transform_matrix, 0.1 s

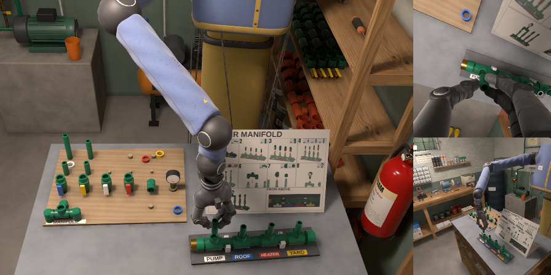R 909 -37 977, -3 8 -100, -44 89 9, 8, tips 0 -16 176, 15 15 178, -15 15 178. Base. Camera 1748 -43 2092, -73 -3 -68, -8 100 5
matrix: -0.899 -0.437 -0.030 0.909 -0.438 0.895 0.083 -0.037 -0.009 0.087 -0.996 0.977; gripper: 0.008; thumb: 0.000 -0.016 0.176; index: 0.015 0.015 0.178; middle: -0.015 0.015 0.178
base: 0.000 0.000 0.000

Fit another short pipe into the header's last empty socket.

matrix: -0.899 -0.438 -0.020 0.912 -0.438 0.895 0.084 -0.035 -0.019 0.084 -0.996 0.973; gripper: 0.000; thumb: 0.000 -0.012 0.175; index: 0.015 0.013 0.177; middle: -0.015 0.012 0.176
